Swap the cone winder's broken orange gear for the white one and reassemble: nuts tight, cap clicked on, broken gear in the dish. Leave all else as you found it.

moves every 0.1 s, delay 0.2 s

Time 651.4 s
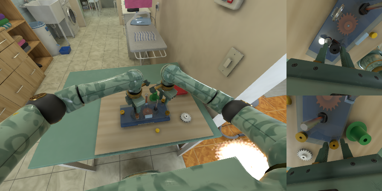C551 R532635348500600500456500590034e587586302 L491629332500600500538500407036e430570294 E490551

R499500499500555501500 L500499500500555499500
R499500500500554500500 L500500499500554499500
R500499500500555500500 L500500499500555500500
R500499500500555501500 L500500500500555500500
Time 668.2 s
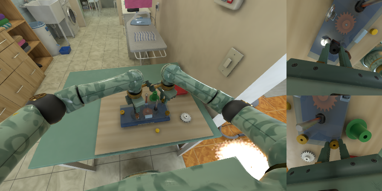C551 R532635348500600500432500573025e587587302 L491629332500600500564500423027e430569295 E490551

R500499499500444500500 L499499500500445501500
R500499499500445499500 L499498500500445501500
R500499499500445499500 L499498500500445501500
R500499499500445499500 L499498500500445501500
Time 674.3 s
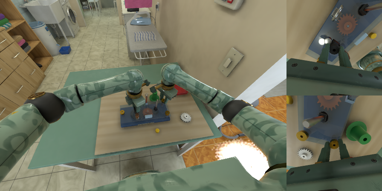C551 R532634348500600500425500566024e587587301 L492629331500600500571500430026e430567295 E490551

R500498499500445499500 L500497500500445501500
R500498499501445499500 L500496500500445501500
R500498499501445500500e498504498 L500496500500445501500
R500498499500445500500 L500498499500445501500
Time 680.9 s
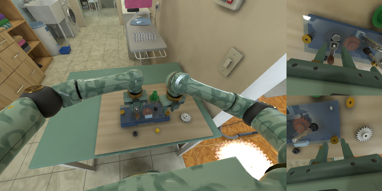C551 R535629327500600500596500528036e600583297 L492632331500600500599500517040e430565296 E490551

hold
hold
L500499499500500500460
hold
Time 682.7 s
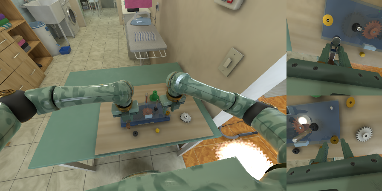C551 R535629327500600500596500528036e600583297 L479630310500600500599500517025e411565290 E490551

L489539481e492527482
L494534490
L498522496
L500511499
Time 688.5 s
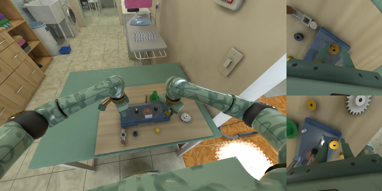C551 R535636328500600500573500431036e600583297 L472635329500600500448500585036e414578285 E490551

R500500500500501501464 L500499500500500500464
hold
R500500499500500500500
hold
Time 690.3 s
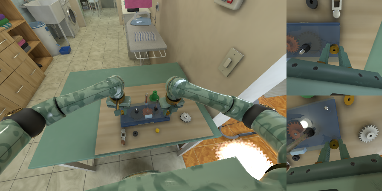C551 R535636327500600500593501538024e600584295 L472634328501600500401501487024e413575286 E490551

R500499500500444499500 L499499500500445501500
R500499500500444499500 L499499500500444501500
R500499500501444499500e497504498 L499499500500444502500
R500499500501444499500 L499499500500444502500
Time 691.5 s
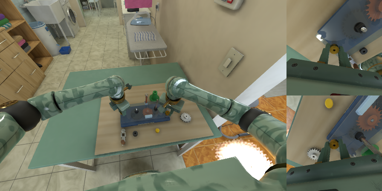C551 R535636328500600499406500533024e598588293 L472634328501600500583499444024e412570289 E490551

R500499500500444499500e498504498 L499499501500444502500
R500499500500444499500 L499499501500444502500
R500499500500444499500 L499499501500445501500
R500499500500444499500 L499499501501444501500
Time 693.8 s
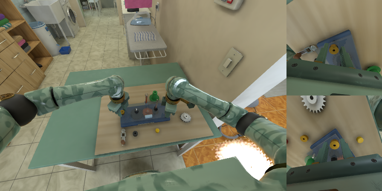C551 R535635328500600500476500403033e597591291 L472635329501600500547500589033e412565291 E490551

R500500500500529500500 L500499499500530500500
R500499499500547501500 L500499500500548500500
R500499499500555501500e502497501 L500499500500555500500
R500500499500556500500 L500499500500555499500
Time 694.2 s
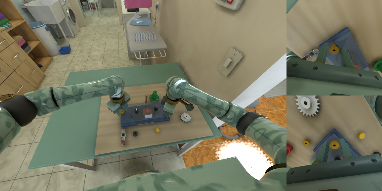C551 R535635328500600500443500418033e598590292 L472634328500600500576500565033e412566290 E490551

R500500499500556500500 L500500499500555499500
R500500500500556501500e502498502 L500500499500556499500
R500499500500556501500 L500500500500556500500
R500499499500555501500 L500499500500556500500
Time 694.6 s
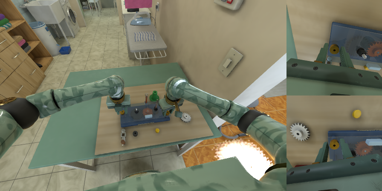C551 R535636328500600500401500484033e598589293 L472634328501600500600499491033e412569289 E490551

R500499500500556500500e501497502 L501499500500556500500
R500500500500556500500 L500500499500556500500
R500500499500556500500 L500500499500556499500
R500499499500555501500 L500500499500555499500
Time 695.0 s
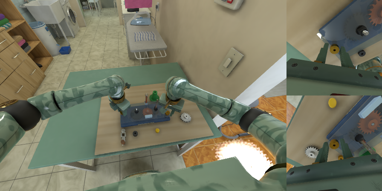C551 R535635328500600500415500552033e599588294 L472634329500600500570500428033e412570289 E490551

R500499500500556501500e501498500 L500500499500556500500
R500500500500556501500 L500499499500556500500
R500500499500556500500 L500499500500556500500
R500500499500556500500 L500500500500556500500
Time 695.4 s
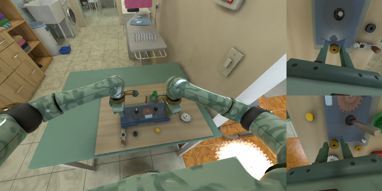C551 R535636328500600500488500599033e599586294 L472634329500600500486500401033e413573288 E490551

R499499500500556501500e501498502 L501500499499556499500
R500499500500556501500 L500500499499556499500
R500499499499556501500 L500500499500556499500
R500499499500555501500e501498501 L500499500500556499500
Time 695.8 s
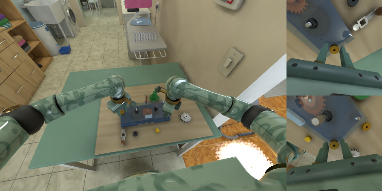C551 R535635328500600500564500577033e600585295 L472634328500600500419500441033e413574287 E490551

R500500500500556501500 L500499500500556499500
R500500500500556501500 L500500499500555499500
R500499500500556500500 L500500499500555499500
R500499499500555500500e500499501 L500500500500556499500
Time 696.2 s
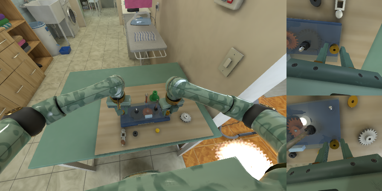C551 R535635328499600500598501518033e600584296 L472634328500600500400500508033e414575287 E490551

R500500499500556501500 L500500500500556499500
R500500499500547501500 L500500499500547499500
R500499500500527500500 L500499499500527500500
hold
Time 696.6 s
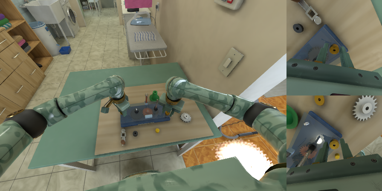C551 R535635327500600500581500442033e601583296 L472634328500600500436500576033e414577286 E490551

hold
hold
R500500499500500501467 L500500500500500500467
hold
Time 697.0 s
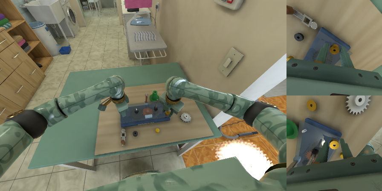C551 R535635328500600500572500431033e601582297 L472634328500600500448500585033e414578286 E490551

R500500500500500500500
hold
R500500500500491500500 L501499499500491500500
R500500500500471500500 L501499499501471500500
R500500500500453499500e498504498 L501499499501453500500
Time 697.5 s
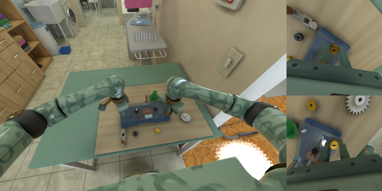C551 R535635328500600500573500431024e601582297 L472634329500600500447500585024e414577286 E490551

R500500500500445499500 L500499500500445501500
R500500500500444499500 L500499500500443501500
R500500500500444499500 L500499500500444501500e500498501
R500500500500444499500 L500499500501444501500
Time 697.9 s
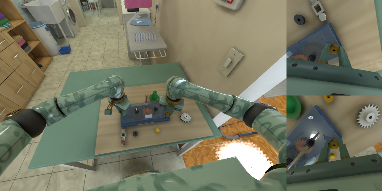C551 R535635328500600500598500480024e600583296 L472634329500600500410500544024e414576286 E490551

R500500500500444499500e498504498 L500499500500444502500
R500500500500444499500 L500499500500444502500
R500500500501444499500 L500499500500444501500
R500500500501444499500e498504498 L500499500500444501500
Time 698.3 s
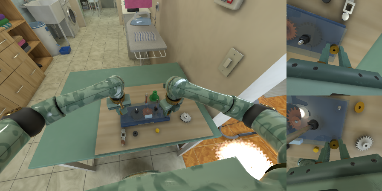C551 R535635328499600499576501565024e600585295 L472634329501600500410500456024e413575287 E490551

R500500500501444499500 L499499500500445501500
R500500500501444499500 L499499500500444502500
R500500500501444499500e498504498 L499499500500444502500
R500500500501444499500 L499499500500444501500
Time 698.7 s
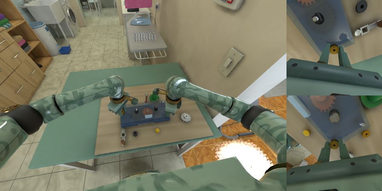C551 R535635328500600499505501600024e599586295 L472634328501600500469501405024e413573288 E490551

R500500500501445499500 L499499500500444501500
R500499500501445500500e498505497 L499499500500444501500
R500499500500444500500 L499499500500444501500
R500499500500444500500 L499499500500444501500e500497501
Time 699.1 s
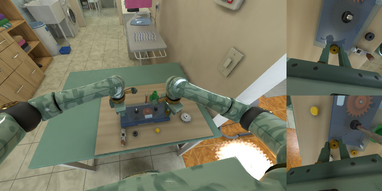C551 R535635328500600499440501580024e599587294 L472634328500600500538500408024e412571289 E490551

R500499500501444500500 L499499500500445501500
R500499500501444499500 L499499500500444501500
R500499500501445499500e498505497 L500499500500444501500
R500499500500445499500 L500499500500445501500
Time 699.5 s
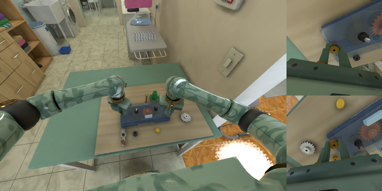C551 R535635328500600500400500501024e598588293 L472634329501600500596499473024e412569289 E490551

R500499500500444499500 L500499500500445501500
R500499500500444499500e498504498 L500499500500444502500
R500499500500444499500 L500499500500444502500
R500500500501452499500 L500499500500452501500
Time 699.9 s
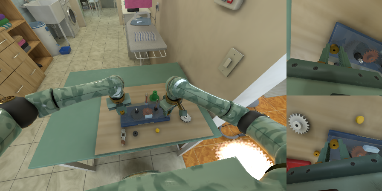C551 R535635328500600500429500429024e597590292 L472634329501600500586499550024e412566290 E490551

R500500500501473499500 L500499500500473501500
hold
hold
R501500500501500500510 L500499500500500500510
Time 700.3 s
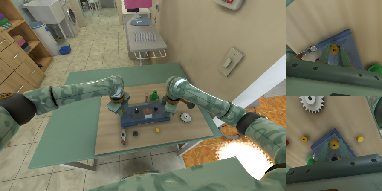C551 R535635328500600500476500403024e597591292 L472634328500600500548500588024e412564291 E490551

R501500500501500500509 L500499500500500500509
hold
hold
R499499499500502500500 L500499500500502500500
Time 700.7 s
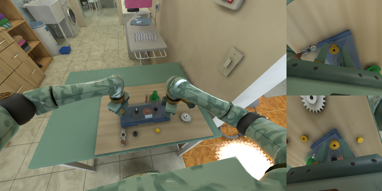C551 R535635328500600500476500403033e597591291 L472634328500600500547500588033e412564291 E490551

R499499499500518500500 L500499500500518500500
R500499500500539500500e500498501 L500500499500539500500
R501500500500552500500 L500500499499552500500
R500500499500556501500 L500500499499556500500
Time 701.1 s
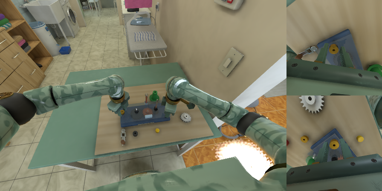C551 R535635327500600500467500406033e597590292 L472634329500600500556500583033e412564291 E490551

R500500500500556501500e502497502 L501500499500556499500
R500499500500556501500 L500500499500556499500
R500499499500556500500 L500500499500556499500
R500499499500556500500e501497502 L500500500500556500500
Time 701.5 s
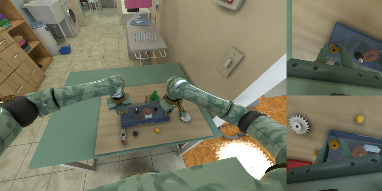C551 R535635328500600500407500464033e598589293 L472634329500600500599500511033e412568290 E490551

R500500499500556501500 L500500500500556500500
R500500500500556501500 L500499499500556500500
R500499500500555500500 L500499499500556500500
R500499500500555500500e500498502 L500500499499556499500
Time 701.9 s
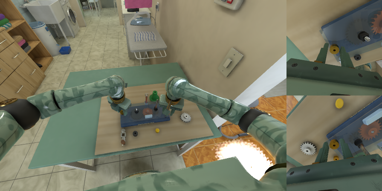C551 R535635327500600500410500543033e599588294 L472634329500600500577500436033e412570289 E490551

R500500499500556501500 L500500500499555499500
R500500499500556501500 L500500500500555500500
R500499500500556501500 L500500499500556500500
R500499500499556501500e500498502 L500499499500556499500
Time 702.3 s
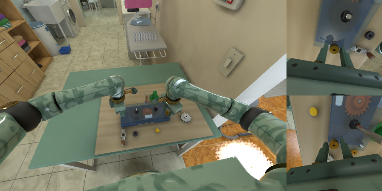C551 R535635327500600500469500595033e599586294 L472634329500600499507499400033e413572288 E490551

R500500500500556501500 L500499500500556499500
R499500499500556500500 L500500500500556499500
R500499499500555500500 L500500499500555499500
R500499499500555501500e501498501 L500500499500556499500
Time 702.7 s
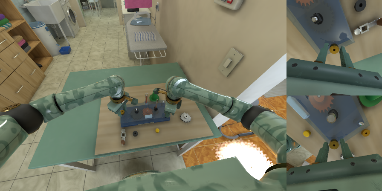C551 R535635328500600500538500593033e600585295 L472634329500600500440500420033e413573288 E490551

R500499500500555501500 L500499499500556499500
R500500500500556501500 L501499500500556499500
R500500500500556501500 L500500500500556500500
R500500499500556501500e501499500 L500500499500555500500e502508496
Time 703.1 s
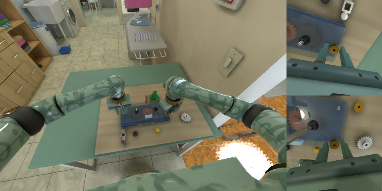C551 R535635328500600500596500528033e600583296 L472634328500600500400500498033e413575287 E490551

R500499499500556501500 L500500499500555499500
R500499499499554501500 L500500499500554499500
R500499500499537500500 L500500500500538499500
R500500500500516500500 L500499500500517500500
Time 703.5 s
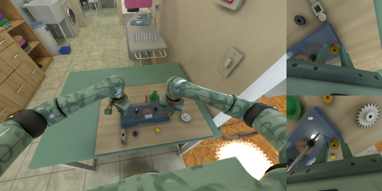C551 R535635328500600501586501450033e601582297 L472634328500600500429500570033e414578285 E490551

hold
hold
R500499499500500500467 L500500499500499500467
hold
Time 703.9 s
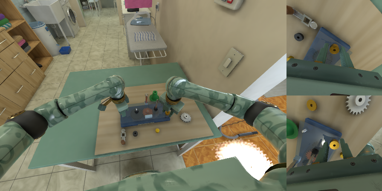C551 R535635328500600500572500431033e601582297 L472634328500600500448500586033e414578285 E490551

hold
hold
R500500500500498500500 L500500499500499500500
R500499500500482500500 L500500499500482500500
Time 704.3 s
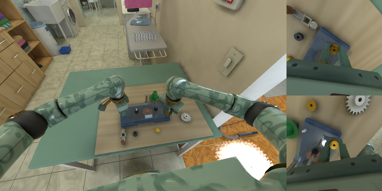C551 R535635327500600500572500431024e601582297 L472634328500600500448500585024e414578285 E490551

R500499500500461500500e498504498 L500500499500460500500
R500499500500447499500 L500500500500447500500
R499499500500444499500 L500500500500444501500
R499499500500444499500 L500500500500444501500
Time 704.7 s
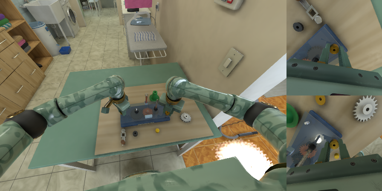C551 R535635328499600500596500471024e601583296 L472634329500600500415500552024e414577286 E490551

R499499500500445499500e498504498 L500499500500445501500
R499499500500444499500 L500499500500445501500
R499499500500444499500 L500499500500444502500
R499499500500444499500 L500499500500444502500
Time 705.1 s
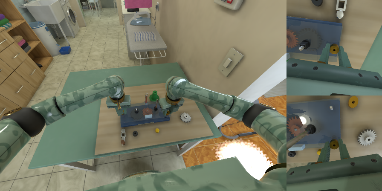C551 R535635328500600500587500549024e600584296 L472634329501600500403501475024e413575286 E490551

R499499499501444500500e498504498 L499499500500444502500
R499499499501444500500 L499499500500444501500
R499499499501444499500 L499499500500444501500e501498502
R499499499500444499500 L499499500500444502500
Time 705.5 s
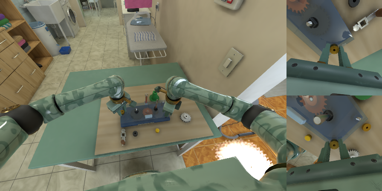C551 R535635327500600499525501597024e600585295 L472634328501600500451501413024e412573287 E490551

R499499499500444499500e497505497 L499499500500445502500
R499499499500444500500 L499499500500444501500
R499499499500444500500 L499499500500444501500
R499499499500444500500 L499499500500444501500
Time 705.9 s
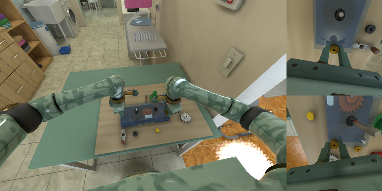C551 R535635328500600499448501585024e598587294 L472634328500600500529500404024e412572288 E490551

R499499499500444500500e498505497 L499499500500444501500
R500499499500444499500 L499499500500444501500
R500499499501444499500 L499499500500444501500
R500499499501444499500 L500499500500444501500
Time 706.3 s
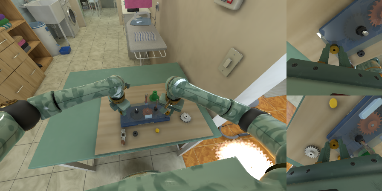C551 R535635328500600500405500531024e598588294 L472634328500600500584500446024e412570289 E490551

R500499499500444499500e498505497 L500499500500444501500
R500499499500444499500 L500499500500444501500
R500499499500444499500 L500499500500444501500
R500499499500444499500 L500499500500444502500e501496502
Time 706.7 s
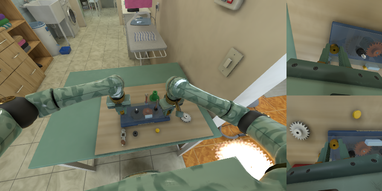C551 R535635327500600500417500444024e598590292 L472634328501600500594499533024e412567290 E490551

R500499499500446499500 L500499500500446502500
R500499499500462499500 L500499500500462501500
R500500499501484499500
hold
